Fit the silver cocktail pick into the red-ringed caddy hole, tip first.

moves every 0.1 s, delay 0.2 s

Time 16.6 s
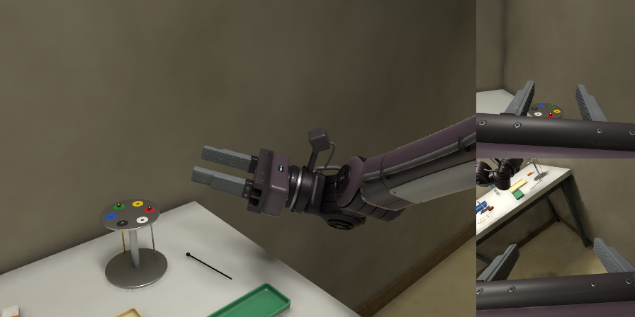C526 R628592461414539469481532593110e749605467 L485571393403477512513498599061e565526321

hold
hold
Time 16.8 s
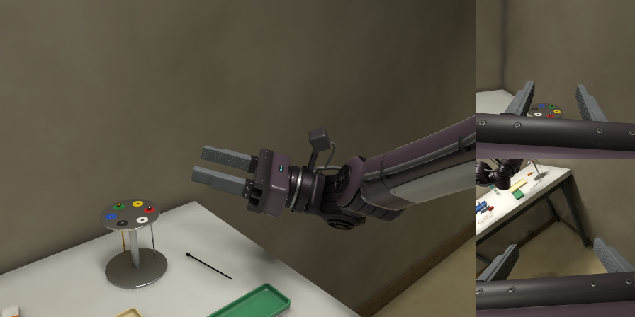C526 R628592461414539469481532593110e749605467 L485571393403477512513498599061e565526321

hold
hold
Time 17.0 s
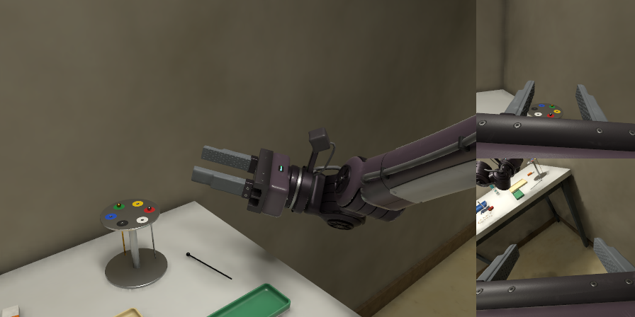C526 R628592461414539469481532593110e749605467 L485571393403477512513498599061e565526321

hold
hold
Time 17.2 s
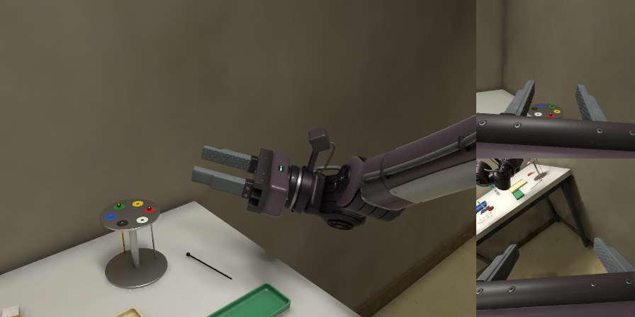C526 R628592461414539469481532593110e749605467 L485571393403477512513498599061e565526321

done
